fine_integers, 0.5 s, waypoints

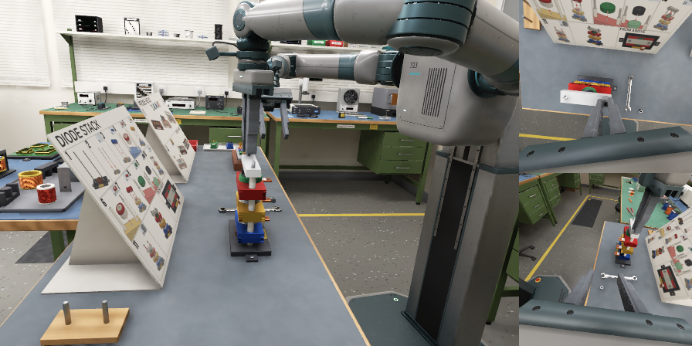R 534 -94 196, 8 74 -66, 99 -11 0, 56. L 653 108 202, 0 0 -100, 13 -99 0, 12. Camera 819 830 365, -25 -93 -29, -97 24 5
53358,-9400,19563,-18261,-16382,-8212,5596,65329,10849,20161,-31314,-1981,-41,1202

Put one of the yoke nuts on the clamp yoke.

53361,-9388,19566,-18270,-16394,-8199,5596,65241,10852,20058,-26888,16157,18,48
